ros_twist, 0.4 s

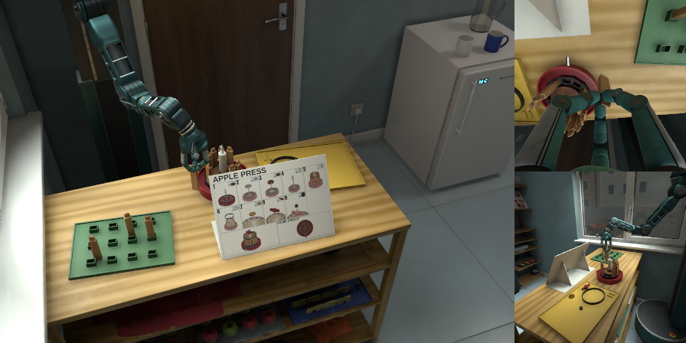R 556 211 188, -1 0 -100, -62 -79 0, 6, tips 0 -10 151, 10 6 152, -11 6 152. Base. Camera 1909 -59 1344, -71 26 -65, 35 94 -1

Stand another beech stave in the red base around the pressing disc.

twist: {linear: {x: -0.024, y: 0.165, z: -0.027}, angular: {x: 0.01, y: 0.00, z: -0.18}}
gripper: {position: 0.003}
thumb: {thumb_x: 0.000, thumb_y: 0.000, thumb_z: 0.000}
index: {index_x: 0.000, index_y: 0.000, index_z: 0.000}
middle: {middle_x: 0.000, middle_y: 0.000, middle_z: 0.000}
cmd_vel: {linear: {x: 0.000, y: 0.000}, angular: {z: 0.000}}
